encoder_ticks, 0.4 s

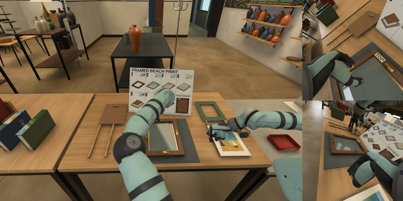R joints 99 70 -70 118 103 -57 61, 508 -62 82, -18 28 -94, 82 57 1, 0, tips 18 37 68, 15 40 104, 5 37 62. L joints 118 49 -92 69 127 -112 166, 674 185 96, 12 -32 -94, -13 -94 31, 45, tips 12 -11 104, 18 -68 105, 3 -68 105. Torso joints 130. Base. Camera 159 321 632, 79 -19 -59, -23 -97 1
3169,2844,1255,3392,3219,1400,2746,0,18,37,68,15,40,104,5,37,62,3394,2610,1002,2828,3489,773,3936,45,12,-11,104,18,-68,105,3,-68,105,130,0,0,2048

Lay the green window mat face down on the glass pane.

3166,2840,1254,3383,3222,1401,2736,0,18,37,68,14,40,104,5,37,62,3390,2600,1003,2811,3487,774,3928,45,12,-11,105,18,-69,105,3,-68,105,130,12,1,2024
